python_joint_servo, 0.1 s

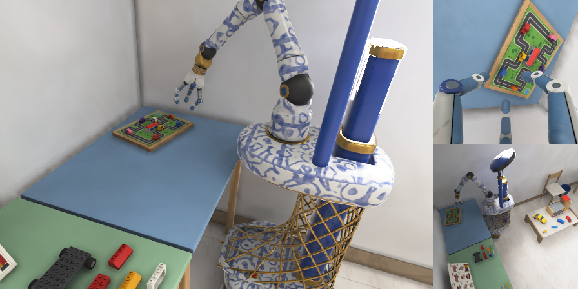R joints 47 35 25 110 5 26 -17, 532 -160 894, 32 15 -94, 92 -27 27, 65, tips 0 -41 147, 35 20 147, -35 20 147. Torso joints 534. Base. Camera 39 1006 1436, 23 -83 -51, -95 -31 7
arm.servo_j([0.816, 0.602, 0.439, 1.912, 0.085, 0.450, -0.295])
arm.gripper.move(0.065)
arm.move_thumb(0.000, -0.041, 0.147)
arm.move_index(0.035, 0.020, 0.147)
arm.move_middle(-0.035, 0.020, 0.147)
torso.move(0.534)
base.move(0.000, 0.000, 0.000)

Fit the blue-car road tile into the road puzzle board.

arm.servo_j([0.780, 0.553, 0.409, 1.994, 0.065, 0.359, -0.264])
arm.move_index(0.035, 0.021, 0.147)
arm.move_middle(-0.035, 0.021, 0.147)
